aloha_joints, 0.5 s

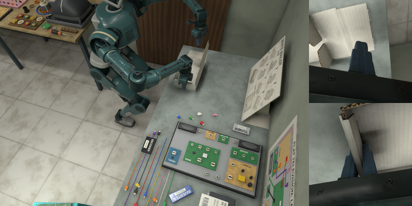R joints 86 35 -96 91 86 -82 58, 494 -156 745, 0 0 -100, 2 100 0, 9. L joints 88 38 -86 92 89 -90 26, 499 165 813, 1 -4 -100, 47 88 -3, 0. Torso joints 241. Base. Camera 705 -1056 1876, -25 52 -81, 94 33 -7
[1.532, 0.667, -1.504, 1.614, 1.558, -1.573, 0.457, 0.00, 1.503, 0.617, -1.678, 1.596, 1.508, -1.428, 1.005, 0.08, 0.241, 0.000, 0.000, 0.000]

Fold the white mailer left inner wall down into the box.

[1.496, 0.703, -1.538, 1.602, 1.511, -1.550, 0.781, 0.00, 1.492, 0.611, -1.685, 1.586, 1.503, -1.420, 1.003, 0.07, 0.241, 0.000, 0.000, 0.000]
